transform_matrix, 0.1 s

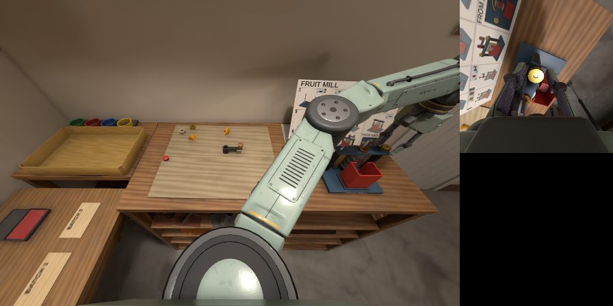R 604 -547 956, 0 0 -100, -93 -37 0, 38. Base. Head 0 49. Camera 234 0 1336, 66 0 -75, 0 -100 0
matrix: 0.372 -0.928 0.001 0.604 -0.928 -0.372 0.002 -0.547 -0.001 -0.002 -1.000 0.956; gripper: 0.038
base: 0.000 0.000 0.000
head: 0.002 0.848

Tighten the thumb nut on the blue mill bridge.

matrix: 0.781 -0.625 0.000 0.604 -0.625 -0.781 0.002 -0.547 -0.001 -0.002 -1.000 0.956
